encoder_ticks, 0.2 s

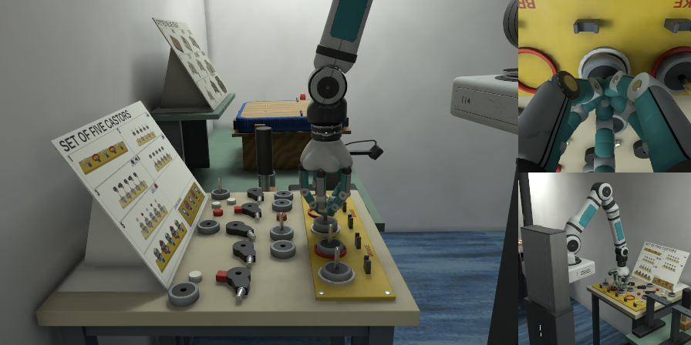R joints 13 34 130 0 16 -39, 431 -84 60, 0 0 -100, 90 43 0, 3, tips 0 -9 145, 9 -3 145, 6 7 146, -6 8 145, -9 -3 146. Torso joints 752. Base. Camera 662 682 399, -12 -94 -31, -99 13 -4
2195,2435,3523,2051,2236,1609,3,0,-9,145,9,-3,145,6,7,146,-6,8,145,-9,-3,146,752,0,0,2048

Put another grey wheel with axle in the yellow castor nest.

2195,2447,3520,2051,2226,1609,0,0,-2,141,-2,0,139,-1,-2,139,1,-2,139,2,1,139,752,0,0,2048
